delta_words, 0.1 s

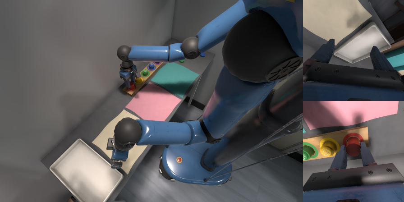R -136 680 597, 0 100 0, -58 0 -82, 37. L -140 590 155, -32 95 0, -2 0 -100, 94. Base. Camera 748, -1 83 56, 100 1 0

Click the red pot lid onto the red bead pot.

R down 2 close 5 L right 0 B500500500
